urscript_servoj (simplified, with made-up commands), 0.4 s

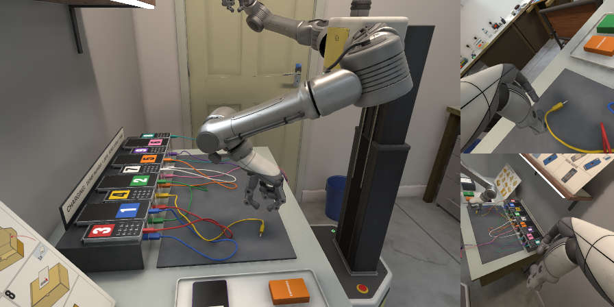R joints 80 68 -27 102 -72 93 -160, 478 -168 519, -13 12 -98, 72 69 -1, 12, tips 16 31 122, 18 71 124, 7 47 80, -11 44 71. L joints 52 81 -74 88 -87 101 3, 426 506 58, 0 0 -100, 97 -25 0, 7, tips 17 -34 123, 18 -68 124, 7 -47 80, -10 -43 71. Torso joints 771. Base. Camera 516 1117 487, -1 -91 -41, -100 1 0
right: servoj([1.4028, 1.1843, -0.4728, 1.7762, -1.2597, 1.6251, -2.7933])
right: rq_move(225)
right: set_thumb([0.016, 0.031, 0.122])
right: set_index([0.018, 0.071, 0.124])
right: set_middle([0.007, 0.047, 0.080])
right: set_ring([-0.011, 0.044, 0.071])
left: servoj([0.9060, 1.4105, -1.2986, 1.5289, -1.5120, 1.7641, 0.0536])
left: rq_move(238)
left: set_thumb([0.017, -0.034, 0.123])
left: set_index([0.018, -0.068, 0.124])
left: set_middle([0.007, -0.047, 0.080])
left: set_ring([-0.010, -0.043, 0.071])
set_torso([0.771])
set_base([0.000, 0.000, 0.0000])

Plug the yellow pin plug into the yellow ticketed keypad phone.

right: servoj([1.4030, 1.1837, -0.4734, 1.7753, -1.2601, 1.6253, -2.7938])
right: rq_move(226)
right: set_thumb([0.017, 0.030, 0.122])
left: servoj([0.8924, 1.3585, -1.3262, 1.4445, -1.5604, 1.7659, 0.0202])
left: rq_move(239)
left: set_index([0.018, -0.067, 0.124])
left: set_ring([-0.011, -0.044, 0.071])
